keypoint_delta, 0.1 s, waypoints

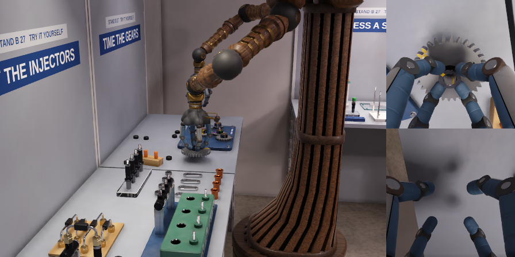R 32 632 2646, 0 100 0, -80 0 -60, 78, tips 0 -49 179, 49 0 179, 0 49 179, -48 0 179. L 9 674 1965, 0 100 0, 25 0 -97, 30, tips 0 24 178, 26 0 178, 0 -25 178, -24 0 178. Base. Camera 742, 0 29 96, 100 0 0

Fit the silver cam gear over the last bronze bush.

R501500499500500501499500503t500500500i500500500m500500500r500500500 L501462536501500516497500485t500477486i467500479m500533479r531501479 B500500500
